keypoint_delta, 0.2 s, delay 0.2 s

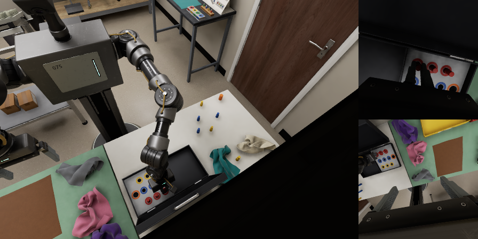R -394 532 175, 0 100 0, -89 0 -45, 110. L -27 939 202, 14 97 -22, -86 0 -51, 13. Base. Camera 1835, 4 84 55, 100 -5 0

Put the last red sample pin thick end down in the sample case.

R500500500 L500510501504500502496500497 B500500500
